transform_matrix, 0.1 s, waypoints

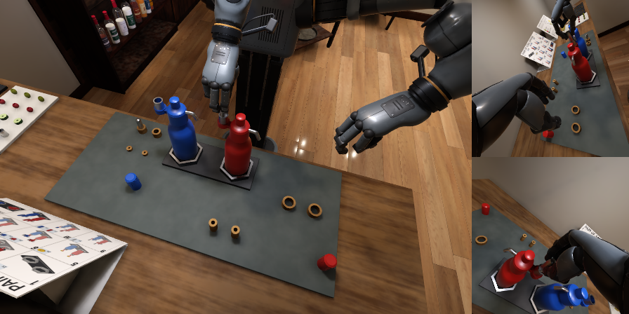R 504 15 296, 1 0 -100, 100 -1 1, 9, tips 17 35 123, 25 62 124, 6 60 124, -14 43 57. L 538 319 308, 0 0 -100, -51 86 0, 38, tips 17 -20 123, 26 -74 125, 6 -74 125, -13 -40 67. Base. Camera 910 147 704, -54 -13 -83, -28 96 4
right matrix: 0.006 1.000 0.015 0.504 1.000 -0.006 -0.003 0.015 -0.003 0.015 -1.000 0.296; gripper: 0.009; thumb: 0.017 0.035 0.123; index: 0.025 0.062 0.124; middle: 0.006 0.060 0.124; ring: -0.014 0.043 0.057
left matrix: -0.859 -0.512 0.003 0.538 -0.512 0.859 0.001 0.319 -0.003 -0.001 -1.000 0.308; gripper: 0.038; thumb: 0.017 -0.020 0.123; index: 0.026 -0.074 0.125; middle: 0.006 -0.074 0.125; ring: -0.013 -0.040 0.067
base: 0.000 0.000 0.000

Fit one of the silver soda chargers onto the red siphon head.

right matrix: 0.005 1.000 0.002 0.504 1.000 -0.005 -0.002 0.014 -0.002 0.002 -1.000 0.291; gripper: 0.000; thumb: 0.018 0.047 0.120; index: 0.024 0.057 0.123; middle: 0.006 0.053 0.122; ring: -0.013 0.043 0.057
left matrix: -0.859 -0.513 0.003 0.538 -0.513 0.859 0.005 0.319 -0.005 0.002 -1.000 0.308; gripper: 0.037; ring: -0.013 -0.040 0.066
